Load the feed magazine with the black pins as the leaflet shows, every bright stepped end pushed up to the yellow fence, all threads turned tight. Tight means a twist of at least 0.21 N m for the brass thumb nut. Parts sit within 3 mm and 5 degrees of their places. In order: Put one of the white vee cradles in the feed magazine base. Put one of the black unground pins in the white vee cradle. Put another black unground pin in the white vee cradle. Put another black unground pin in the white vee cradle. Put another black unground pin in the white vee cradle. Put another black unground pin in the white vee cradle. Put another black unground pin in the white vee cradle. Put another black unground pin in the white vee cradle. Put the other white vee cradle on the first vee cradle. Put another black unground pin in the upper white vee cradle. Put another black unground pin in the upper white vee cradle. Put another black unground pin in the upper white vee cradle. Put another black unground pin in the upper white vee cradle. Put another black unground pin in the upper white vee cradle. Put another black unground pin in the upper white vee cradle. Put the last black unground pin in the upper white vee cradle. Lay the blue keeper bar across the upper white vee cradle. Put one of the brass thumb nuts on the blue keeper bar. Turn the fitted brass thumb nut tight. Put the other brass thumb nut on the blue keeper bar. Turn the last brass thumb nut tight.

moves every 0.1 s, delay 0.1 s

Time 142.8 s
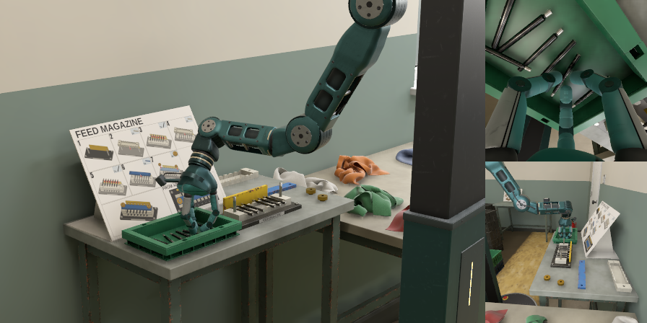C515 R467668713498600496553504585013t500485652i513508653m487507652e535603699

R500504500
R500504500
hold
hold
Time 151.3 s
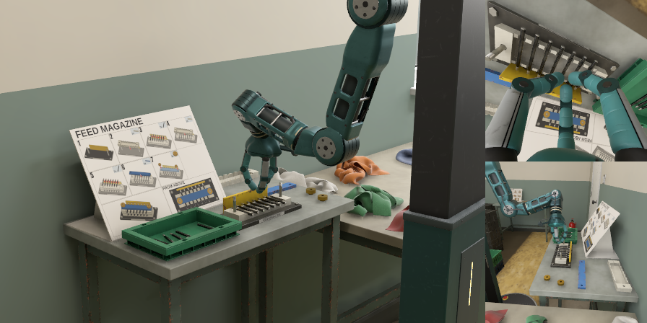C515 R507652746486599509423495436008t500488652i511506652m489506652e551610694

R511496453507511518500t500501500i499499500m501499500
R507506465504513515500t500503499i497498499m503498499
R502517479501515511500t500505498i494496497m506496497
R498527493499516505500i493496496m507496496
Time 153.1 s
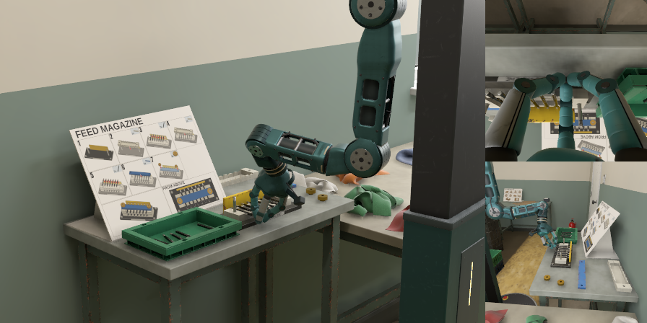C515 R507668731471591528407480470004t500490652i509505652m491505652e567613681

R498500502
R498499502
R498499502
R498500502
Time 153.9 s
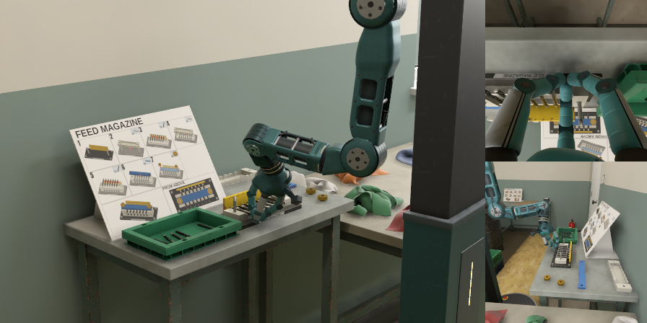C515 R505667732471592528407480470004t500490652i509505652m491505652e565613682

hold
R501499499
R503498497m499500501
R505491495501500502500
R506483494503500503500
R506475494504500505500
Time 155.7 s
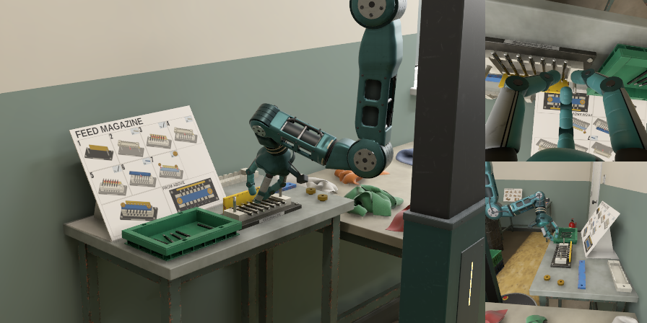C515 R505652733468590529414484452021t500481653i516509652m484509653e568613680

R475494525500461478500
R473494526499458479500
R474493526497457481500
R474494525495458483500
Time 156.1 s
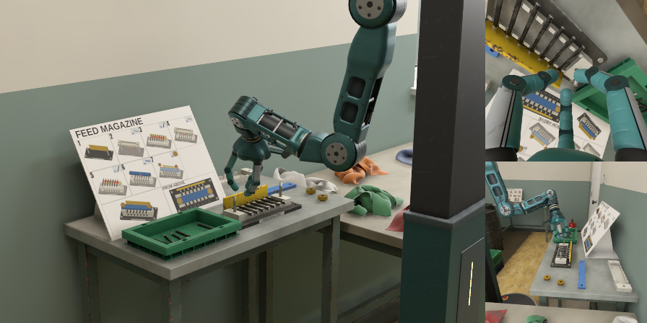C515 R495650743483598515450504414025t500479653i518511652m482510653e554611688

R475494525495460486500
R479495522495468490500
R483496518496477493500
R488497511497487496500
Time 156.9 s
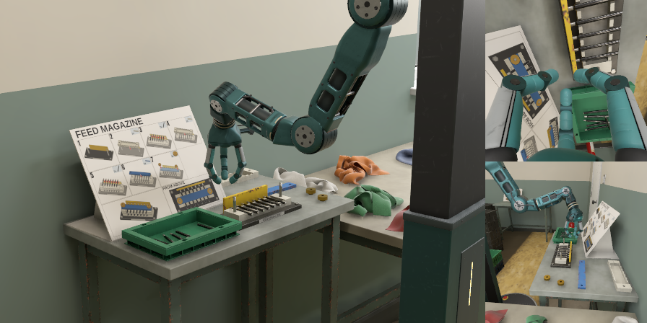C515 R483647754500600500508500400025t500479653i518511652m482510653e538604701

hold
B501500499
B506500491
B517500475
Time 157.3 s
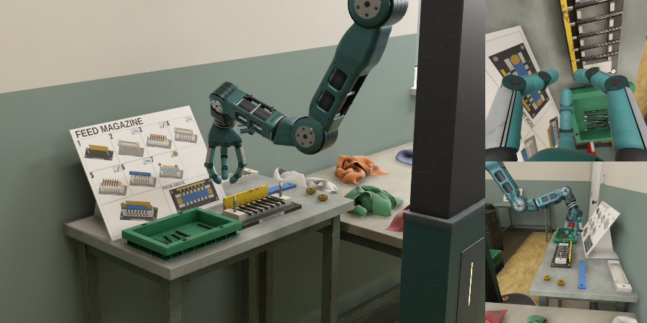C515 R484647755500600501508501400025t500479653i518511652m482510653e538604701

R499501502 B529499457
B539498444
R498503506 B545497435
R499502504499500500500 B548497432
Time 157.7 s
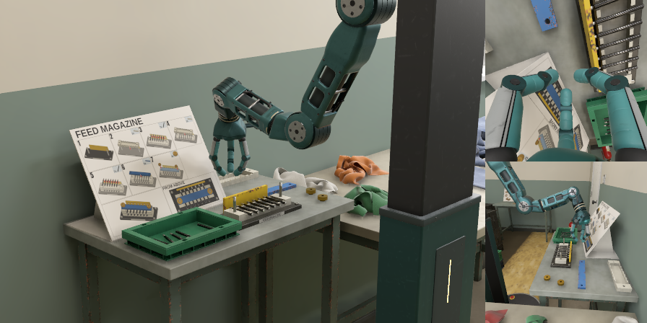C515 R487647775500600501494501400025t500479653i518511652m482510653e535604713

B546497435
B540498443
B531499455
B520499471
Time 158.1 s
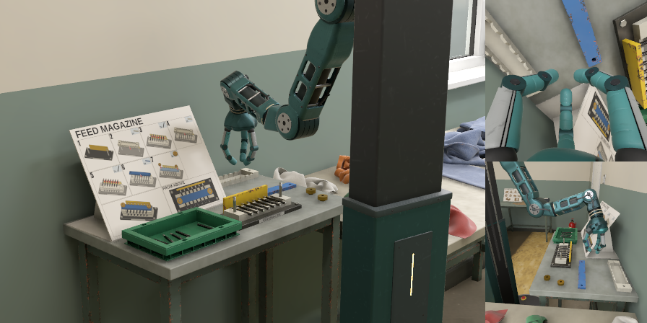C515 R495648805500600500477500403025t500479653i518511652m482510653e531604734

R500498497
R499498496
hold
hold
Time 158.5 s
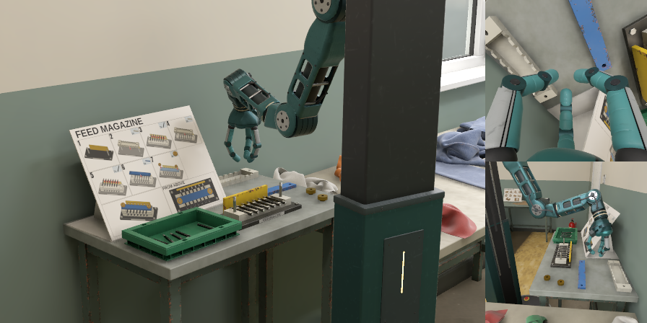C515 R497648809500600500474500404025t500479653i518511652m482510653e530604740

hold
hold
hold
hold
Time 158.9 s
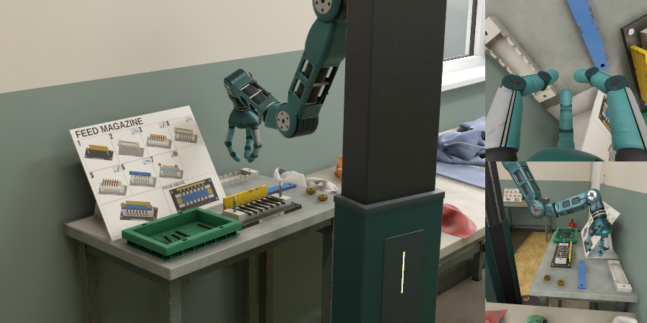C515 R497648809500600500473500404025t500479653i518511652m482510653e530604740

hold
hold
R498502504
R496506509
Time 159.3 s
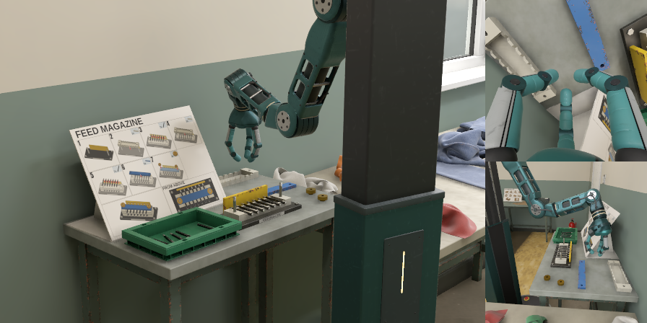C515 R497647809500600500473500404025t500479653i518511652m482510653e530604740

R493512517
R489516524
R486520530
R485521532
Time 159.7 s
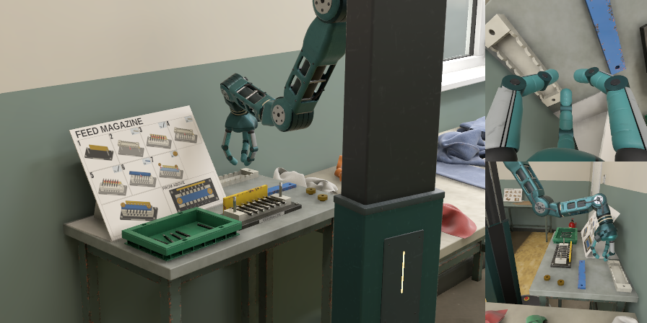C515 R494653817500600500473500404025t500479653i518511652m482510653e528601745

R487519529
R490515523
R494510514
R497505507
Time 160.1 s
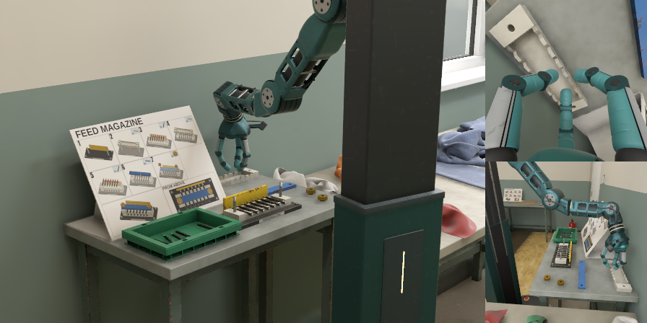C515 R489660828500600499473499404025t500479653i518511652m482510653e521592756

hold
hold
R500500500
hold
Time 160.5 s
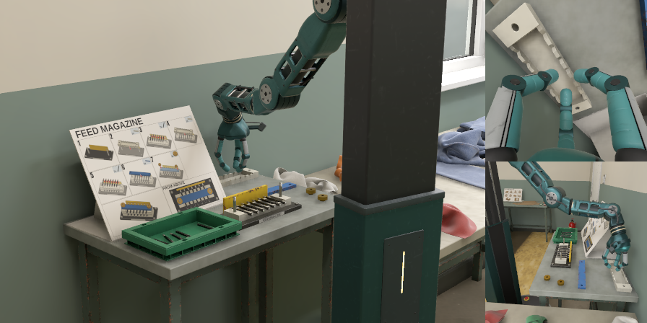C515 R488661829500600500473500404025t500479653i518511652m482510653e520590758

hold
R500504500
R500508500
R499514500
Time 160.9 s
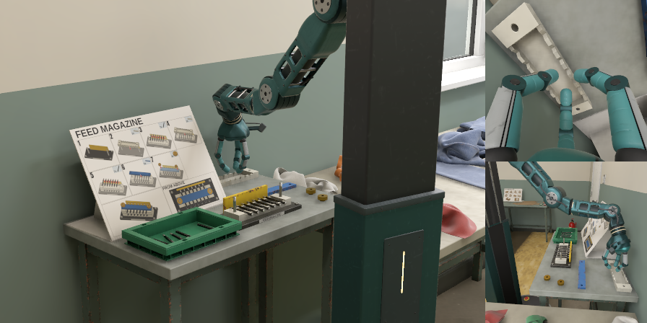C515 R488662829500600500473500404025t500479653i518511652m482510653e520590758

R499518501
R500518501
R500514501
R500509500
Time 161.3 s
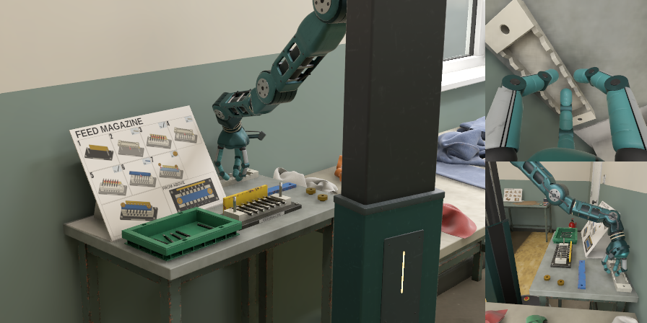C515 R488669829500600500473500404025t500479653i518511652m482510653e518587761

R500504500
R500502499
hold
Rm499501500
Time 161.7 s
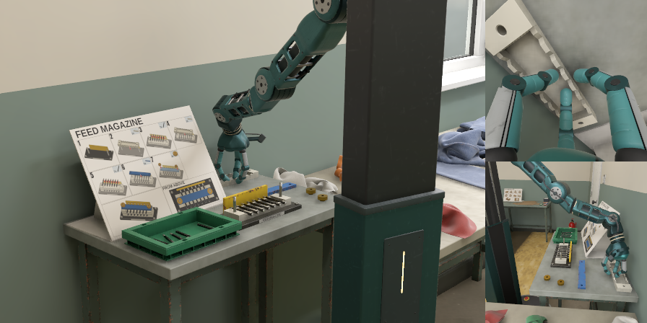C515 R488670829500600500473500404025t500479652i518511652m482510652e517585762

Rt500499500
Rt500502500i498499500m502499500
Rt500504500i496498500m503498500
hold
Rt500505500i496498500m504498500
Rt500504500i496498500m504498500
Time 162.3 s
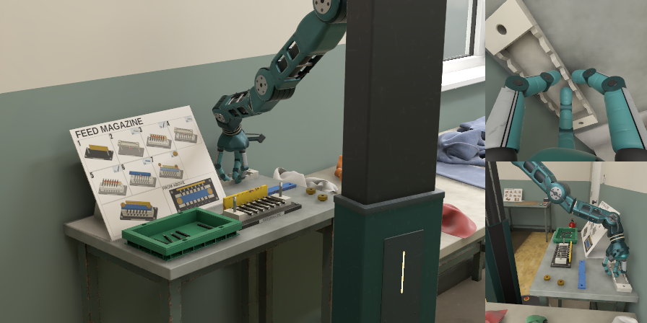C515 R488670829500600501473500404018t500483652i515509652m485509652e517585762

Rt500504500i496498500
Rt500504500i495497500m504498500
Rt500504500i500500499m504498500
Rt500504500i501500499m504498500
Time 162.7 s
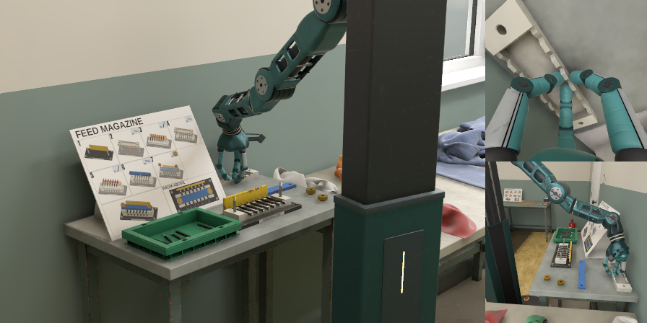C515 R488670829500600500473500404009t500488652i512507653m489506652e517585762

Rt500505500m504498500
Rt500505500m499500500
Rt500505500
Rt500507496i489494495m510494494
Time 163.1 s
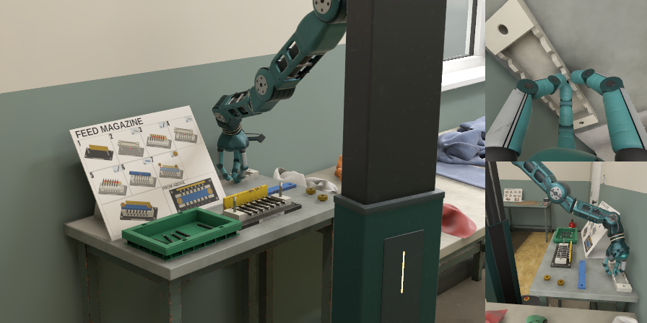C515 R488670829500600501473501404006t500492653i514508653m491505652e517585762

Rt500515490i479488487m521488486
Rt500521485i471483479m528484478
Rt500520486
Ri473485480
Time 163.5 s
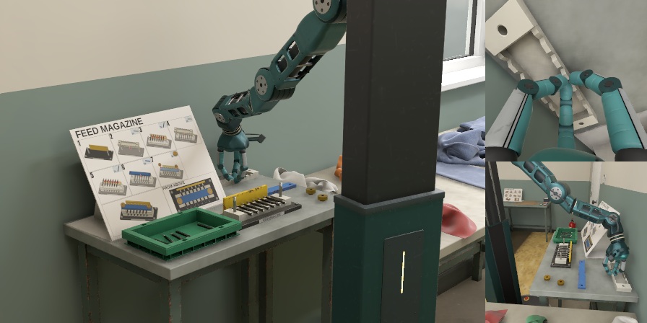C515 R488670829500600500473500404001t500494651i512507651m494503651e517585762

hold
Rm525486480
hold
R501500500
R501498499
R501493499
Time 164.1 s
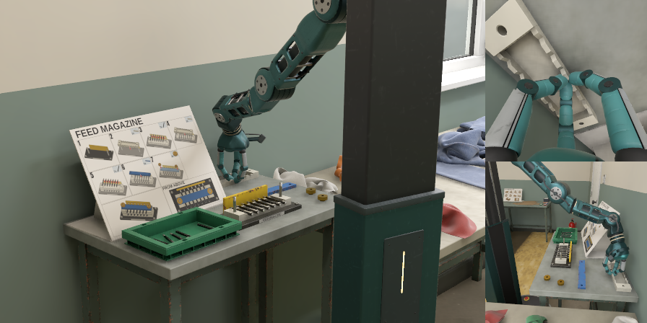C515 R488670829500600500473500404001t500494651i511507651m494503651e517585762

R501488499
R505482496
R509479492
R510479490
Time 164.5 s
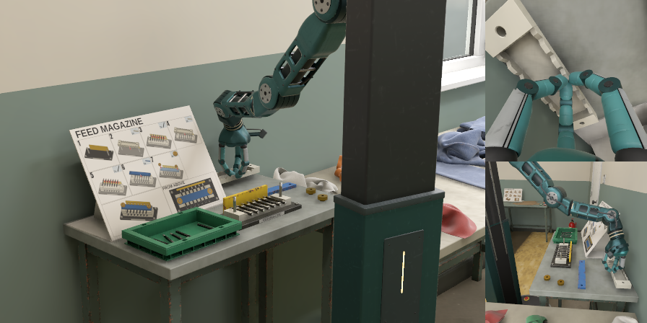C515 R489665828500600500473500404001t500494651i511507651m494503651e520590758

R510483490
R508489492
R505494495
hold
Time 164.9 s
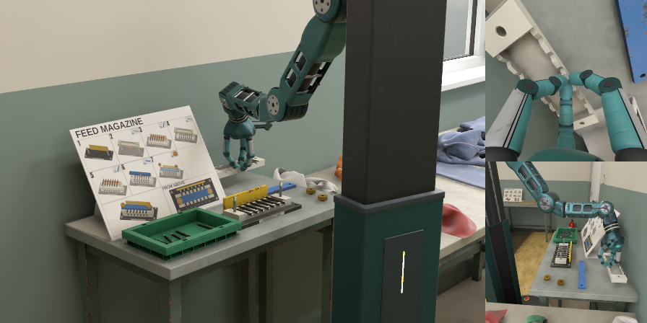C515 R493659824500600500473500404001t500494651i511507651m494503651e525596752

hold
R500499500
hold
hold
B500500499
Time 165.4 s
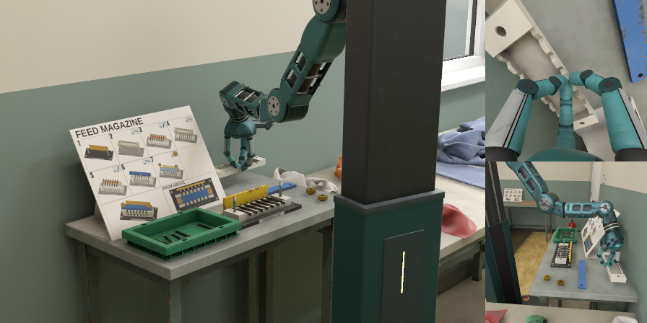C515 R493659824500600500473500404001t500494651i511507651m494503651e525597752

B496500492
B490500477
R501499500 B483501457
R503498499 B477501439
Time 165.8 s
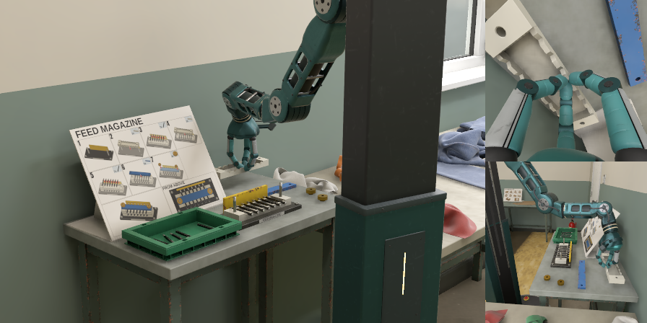C515 R498659824500600500471500404001t500494651i511507651m494503651e527597751

R504498499 B471502427
B468503419
R502499499 B468503415
B469503420
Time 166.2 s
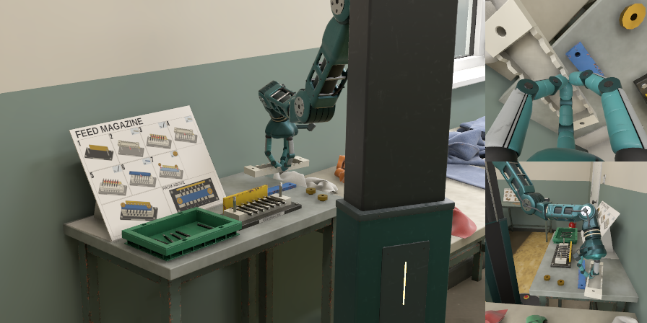C515 R529659823500600500453500411001t500494651i511507651m494503651e542597747

B472503428
B476503440
B483502457
R498500501 B491502477
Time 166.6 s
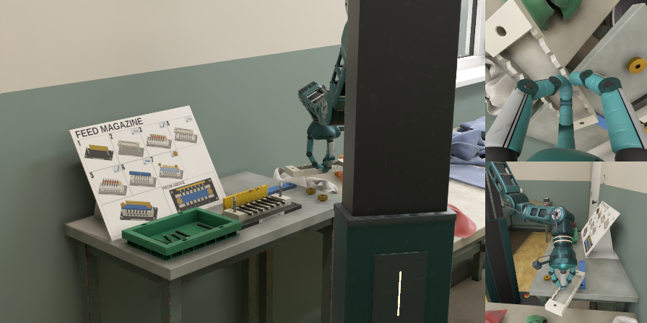C515 R558659817500600500438500421001t500494651i511507651m494503651e558597739

hold
R497501502
hold
hold
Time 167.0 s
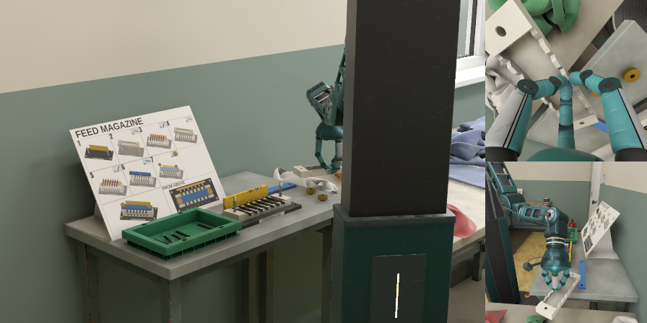C515 R562659817500600500436500423001t500494651i511507651m494503651e561597738

hold
hold
R500499500
hold
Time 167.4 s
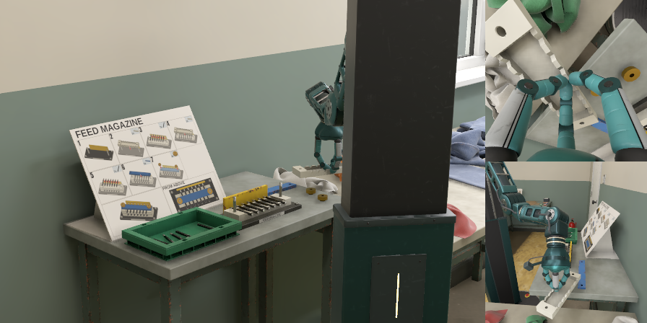C515 R562659816500600500436500423001t500494651i511507651m494503651e561597738

hold
hold
R497496495500499500500 B500500500
R494491489500498500500
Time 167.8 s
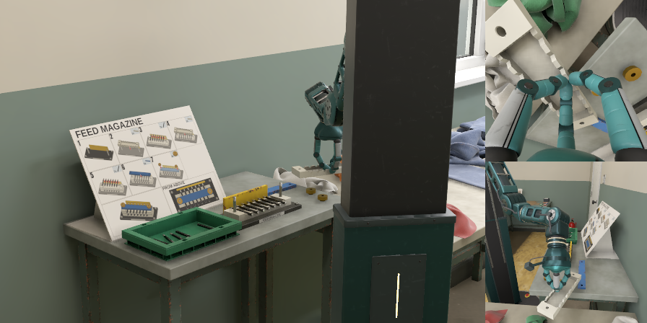C515 R561659816500600500436500423001t500494651i511507651m494503651e561597738

R488485480500496500500
R483480472500495500500
R477477464500493500500
R473478458500492500500
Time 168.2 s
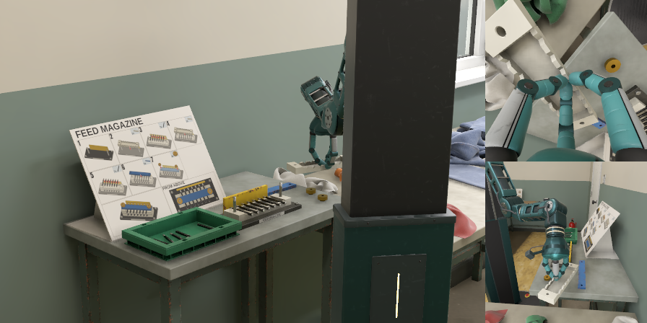C515 R556652808500600501441501419001t500494651i511507651m495503651e560601731

R471484454499491500500
R470490452499491500500
R469496451499490500500
R468499451499490501500
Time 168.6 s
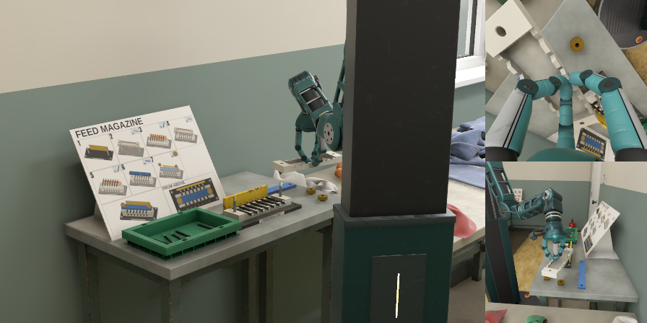C515 R544646789501600501452501413001t500494651i511507651m495503651e559608716

R468501450499490501500
R468502450499490500500
R469504451499490500500
R470505454499491500500
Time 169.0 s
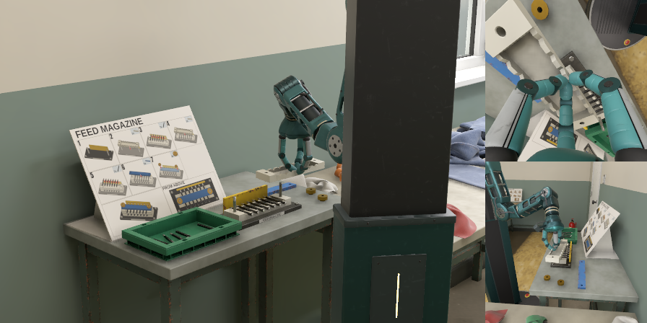C515 R531646769501600501465501406001t500494651i511507651m495503651e560611703

R474506460500492501500
R479505468500494501500
R487504479499496501500
R493502489
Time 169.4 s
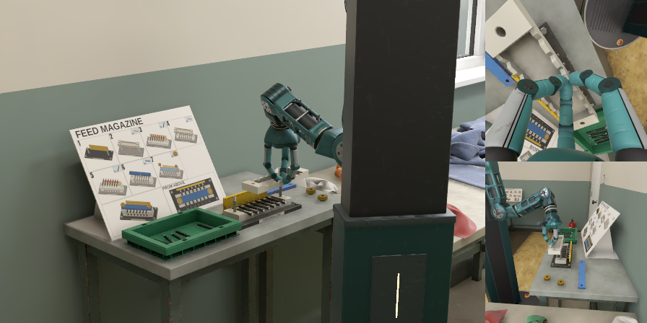C515 R521648754500600501474501403001t500494651i511507651m495503651e563613694

R497501496
hold
hold
hold
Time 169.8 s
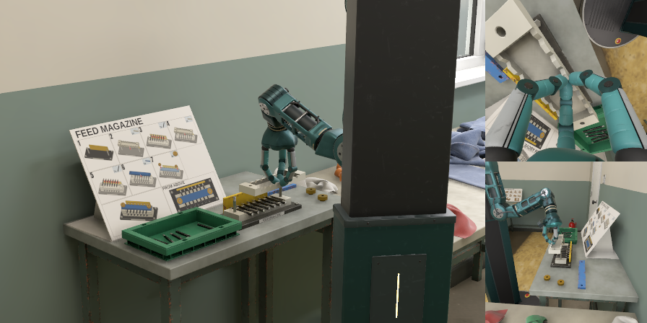C515 R520649752500600500475500403001t500494651i511507651m495503651e563613694

R496500500
R491500500499501499500
R484500500
R478501500499501499500
R479503499499501499500
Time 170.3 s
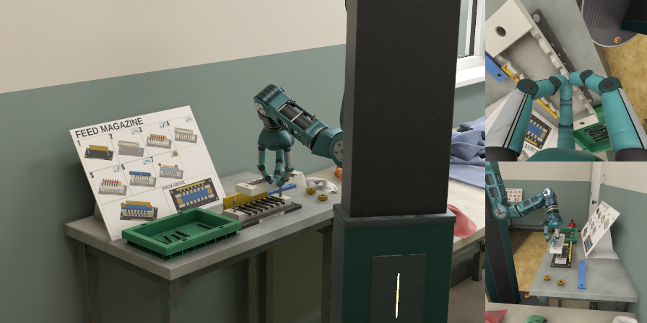C515 R517649752501600499474499403001t500494651i511507651m495503651e560612696

R484505499
R492506500
R498506500
R500506500
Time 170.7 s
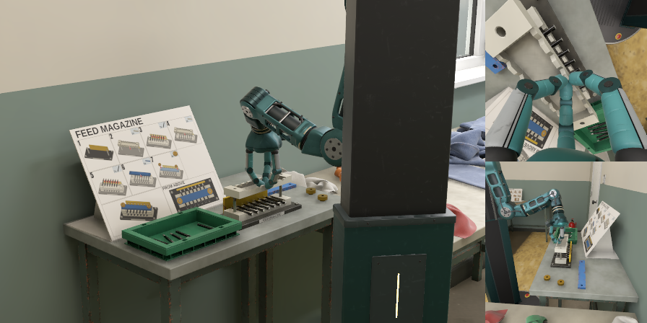C515 R510651752502600498473499404001t500494651i511507651m495503651e556611698

R501506500
R500504500
R500502500
hold
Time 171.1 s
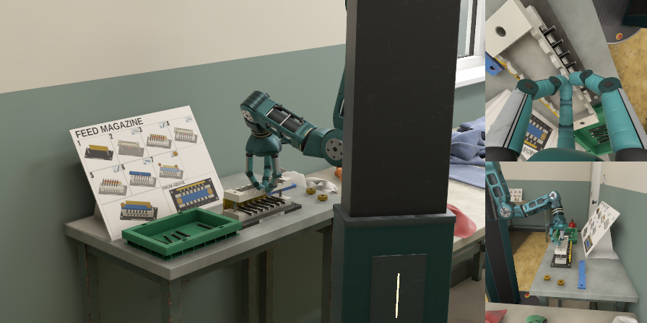C515 R510654752502600498473499404001t500494651i511507651m495503651e556611698

hold
hold
R500502500
R500504500
R500510500499500500500
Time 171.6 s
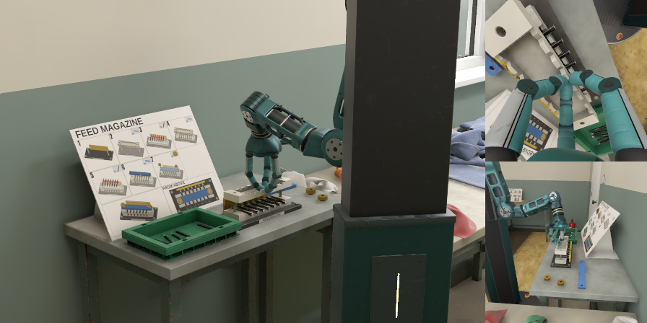C515 R510654752502600498473499404001t500494651i511507651m495503651e556611698

R500514500
R500516500
R501515500
R500510500
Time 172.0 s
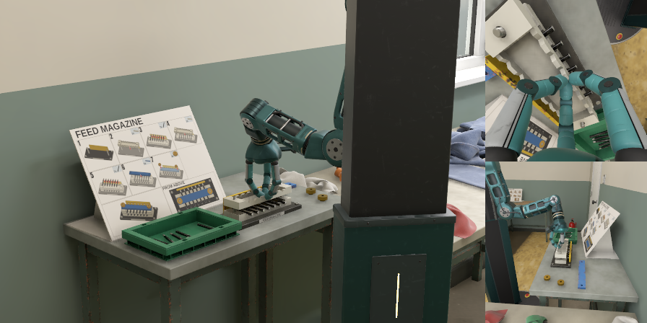C515 R510659752502600497473498404001t500494651i511507651m495503651e557612698

R500505500
hold
hold
hold
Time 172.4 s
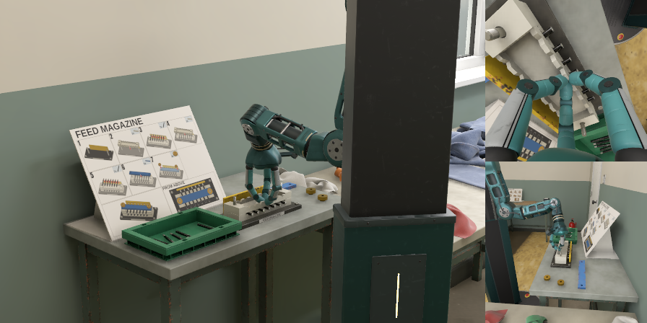C515 R510662752502600497473498404001t500494651i511507651m495503651e557612697

R500500500t500513491i480488487m518490487
Rt500501498i492495496m504498497
Rt500492501i501500501m494504502
Rt500491502i502501501m492504502
Rt500492502m492505502
Rt500494501
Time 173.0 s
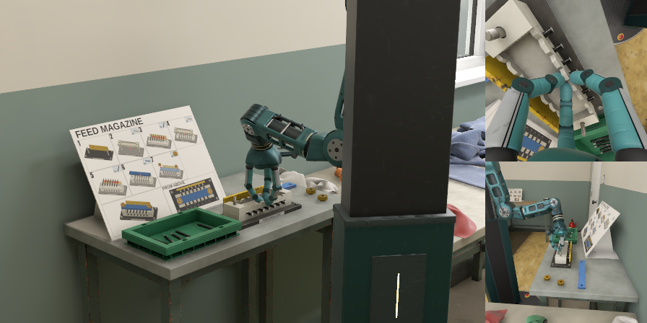C515 R510662752502600497473498404009t500488652i513508652m490506652e557612697

hold
Rm499501500
R500500500
R500498500t500501500i496498499m503498499
R500494500t500506498i492495496m508496497
